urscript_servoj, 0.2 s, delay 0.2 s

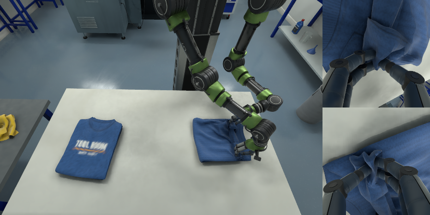R joints -35 39 48 8 -69 139, 596 111 844, -1 -37 -93, -29 -89 36, 2, tips 0 -15 144, 12 4 147, -12 4 147. L joints 19 -8 100 73 -104 91, 404 147 847, 1 -55 -84, 12 -83 54, 0, tips 0 10 144, 12 -8 145, -12 -5 146. Torso joints 658. Base. Camera 842 -340 1677, -58 6 -81, 10 99 0
servoj([-0.6148, 0.6872, 0.8293, 0.1411, -1.1975, 2.4194]) # right
rq_move(251) # right
set_thumb([0.000, -0.015, 0.144]) # right
set_index([0.012, 0.004, 0.147]) # right
set_middle([-0.012, 0.004, 0.147]) # right
servoj([0.3287, -0.1403, 1.7449, 1.2721, -1.8111, 1.5852]) # left
rq_move(255) # left
set_thumb([0.000, 0.010, 0.144]) # left
set_index([0.012, -0.008, 0.145]) # left
set_middle([-0.012, -0.005, 0.146]) # left
set_torso([0.658])
set_base([0.000, 0.000, 0.0000])

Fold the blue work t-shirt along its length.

servoj([-0.5645, 0.5905, 1.0740, 0.2086, -1.3167, 2.3880]) # right
rq_move(255) # right
set_thumb([0.000, 0.001, 0.137]) # right
set_index([0.012, -0.011, 0.139]) # right
set_middle([-0.012, -0.011, 0.139]) # right
servoj([0.2657, -0.1656, 1.8405, 1.2874, -1.7715, 1.6730]) # left
set_thumb([0.000, -0.006, 0.136]) # left
set_index([0.012, 0.004, 0.140]) # left
set_middle([-0.012, 0.009, 0.140]) # left
